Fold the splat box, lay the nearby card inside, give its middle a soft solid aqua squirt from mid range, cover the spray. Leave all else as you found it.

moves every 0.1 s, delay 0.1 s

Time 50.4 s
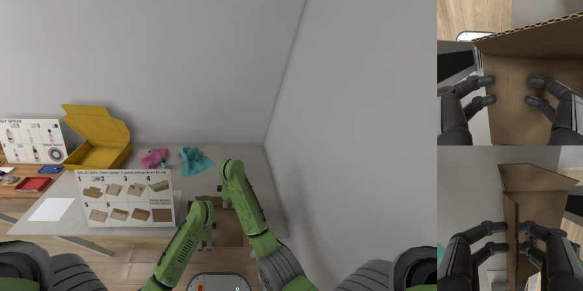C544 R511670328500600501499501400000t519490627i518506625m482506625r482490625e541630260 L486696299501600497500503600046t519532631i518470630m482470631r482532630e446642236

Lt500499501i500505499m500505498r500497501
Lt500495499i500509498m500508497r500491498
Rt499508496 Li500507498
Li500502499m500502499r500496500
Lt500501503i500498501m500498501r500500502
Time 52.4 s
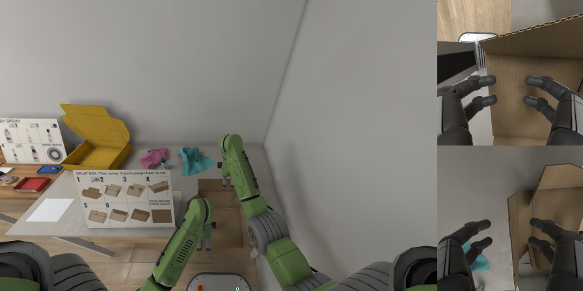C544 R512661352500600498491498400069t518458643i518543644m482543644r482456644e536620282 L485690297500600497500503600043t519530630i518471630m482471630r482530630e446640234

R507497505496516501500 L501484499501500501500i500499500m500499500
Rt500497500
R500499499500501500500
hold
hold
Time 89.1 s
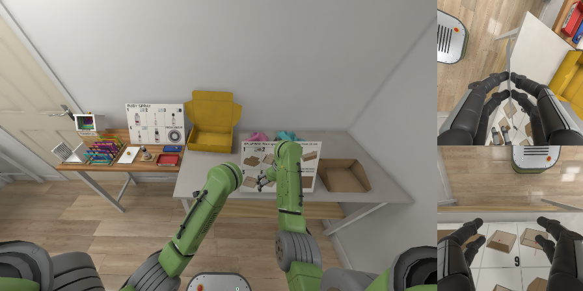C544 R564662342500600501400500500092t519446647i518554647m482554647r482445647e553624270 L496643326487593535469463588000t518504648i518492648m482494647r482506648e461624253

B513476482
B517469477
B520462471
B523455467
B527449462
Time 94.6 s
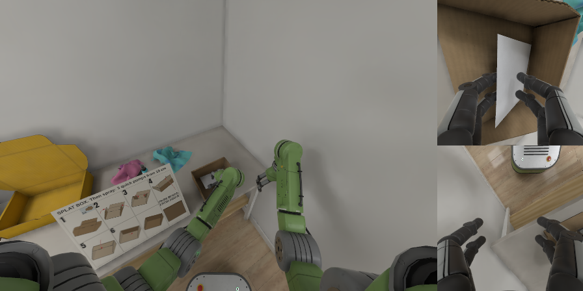C544 R563661342500600501400500500092t519446647i518554647m482554647r482445647e553625270 L498686366474586544457449574020t518518647i518482647m482482647r482518646e471634274

L503508493489500493500
L506505487492500495500
L509500483
L511499480498500499500
L510497480497500499500t500502500i500497500m500497500r500503500
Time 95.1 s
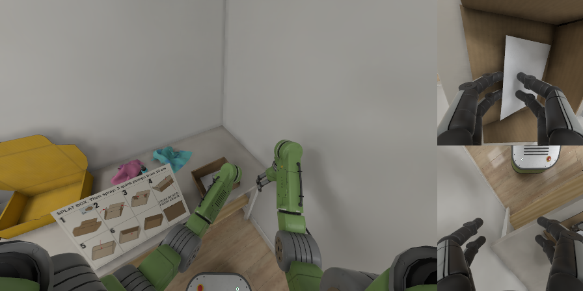C545 R563662342500600500400500500092t519446647i518554647m482554647r482445647e553625269 L501688360480592534453461579020t518518647i518482647m482482647r482518646e471633274

L507483486494500496500t500506500i500494500m500494500r500506500
L504468492490500493500t500505500
L501460496487500492500
L499460499486500493500
L499470500490500495500
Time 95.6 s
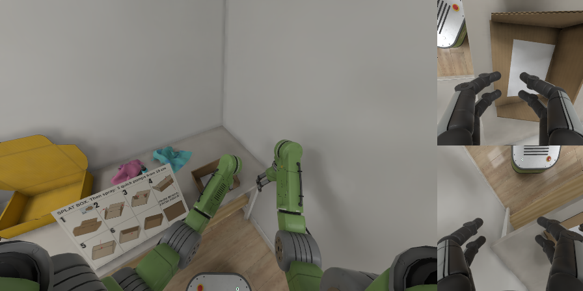C544 R563662342500600500400500500092t519446647i518554647m482554647r482445647e553625270 L504676354489597520451478584031t518524647i518476647m482476647r482523646e472629276

L499482499494500497500
L499493498
hold
hold
hold
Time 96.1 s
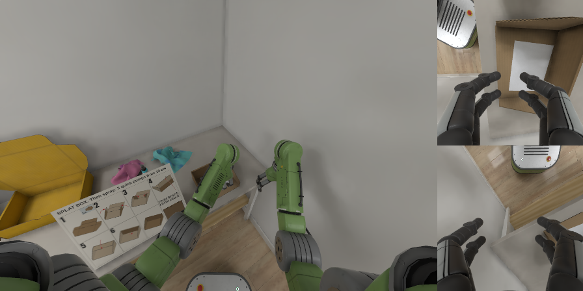C544 R563661342500600501400500500092t519446647i518554647m482554647r482445647e553625269 L504670354493599512450486586032t518524647i518476647m482476647r482524646e472624280

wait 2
R496497503502493495500t500505500i500495500m500495500r500506500e496495499 L494495503498504499500t500502500i500498500m500498500r500502500e500501501
R493495508504486489500t500511499i500489499m500489499r500511499e492496498 L488489507497509498500
R489493514507479483500t500511497i500488497m500488497r500512496 L482483512495514498500
R486493518509473479500i500488491m500488491r500513490 L477480515493518498500
R482491523511466473500t500504496i500493494m500493494r500507494 L469479519493522498500
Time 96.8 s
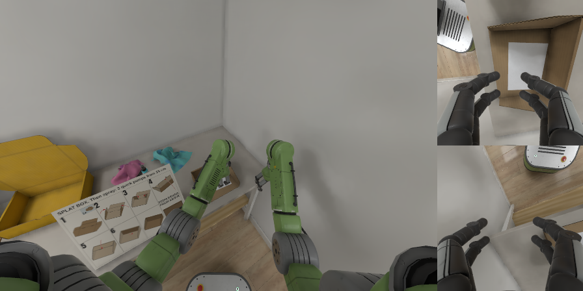C544 R561661346513599507402514483073t519456646i518545645m482545645r482455645e550625269 L501666357496600509460490591035t518525647i518474647m482474647r482525647e470622284

R480489526513462469500t500505493i500496493m500495493r500505493 L462479522494524498500
R480488528514461467500t500506492i500497494m500496494r500503495 L456483522496524498500
R480488528515463467500 L453488520498523499500
R481489528515465469500t500502497 L452492519500522500500
R482489529515467470500t500502501i500496499m500497499r500503499 L451493519501521501500
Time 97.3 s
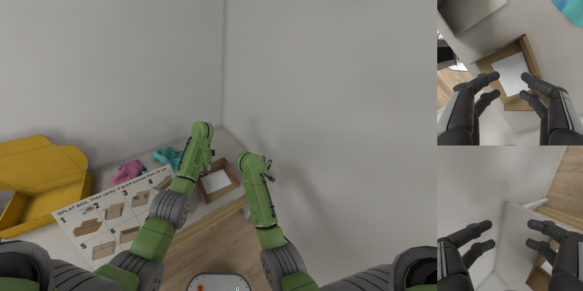C545 R552654362546573551459568439054t518465636i518535634m482534634r482466634e543634259 L479657369501600499504501600035t518526647i518474647m482474647r482526647e461609296

R483491527516469471500t500506502i500488497m500489497r500511497 L451494517501519501500
R483492525516471473500t500500499i500501500m500501500r500499500 L451495514501517500500
R484493522516472474500t500499497i500504501 L450498511500515500500
R485495519516473475500 L448499508500513500500e478486508
R486498515515474477500 L448500505501511501500e477489505
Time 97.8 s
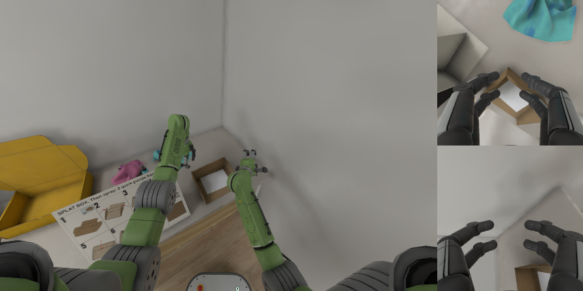C545 R544649376538537585522585453049t519467635i518532633m482532633r482468633e545640251 L455656377501600500533500594035t518526647i518474647m482474647r482526647e452605301

R487499511515475479500 L448501502501509501500e477491503
R488500507515476480500e506507488 L448504499500507500500e477496504
R488501504515476481500 L448503499501506500500
R488505500514477482500 L447505498501505501500
R489508496513477483500 L447505498500505501500
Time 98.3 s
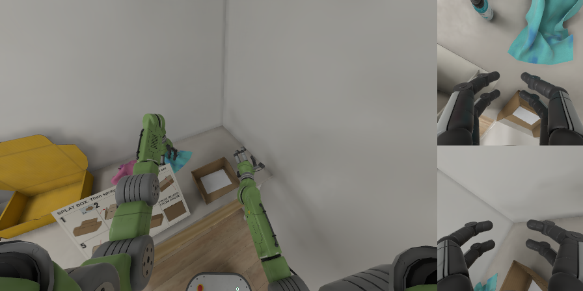C544 R534648383500501600569573499052t519466634i518534634m482534634r482466634e549645244 L425657379501600500549500587035t518526647i518474647m482474647r482526647e438600303

R489510491513476484500 L447504498500505501500
R489511488513476485500e501510502 L448504498501506500500e474498507
R490512484513474486500e503504509 L448504498501506500500e473497507
R491514480512471487500e504501517 L451503497500505501500
R491517475511469488500e507500523 L469502497500503501500
